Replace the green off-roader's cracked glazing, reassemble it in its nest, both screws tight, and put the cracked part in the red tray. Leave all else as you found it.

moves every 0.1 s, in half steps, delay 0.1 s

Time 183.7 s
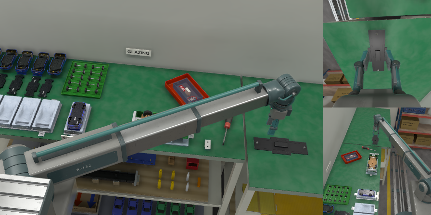C548 R632803502499600500511500599040e609748493

R566550493
R530536498
R512520499
hold
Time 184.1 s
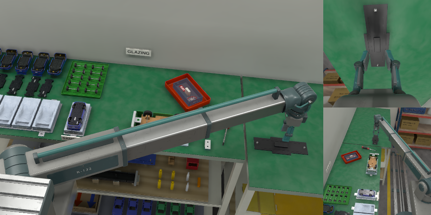C548 R646811501500600500510500599040e623755492

hold
hold
R498520500
R498542500
R500562500
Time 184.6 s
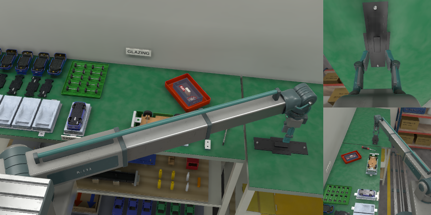C548 R646812501500600500511500599040e623756492

R500568500
R500562500
R500548500
R500530500
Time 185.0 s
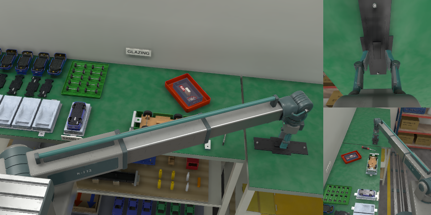C548 R646823501500600500511500599040e623765492

hold
hold
hold
hold
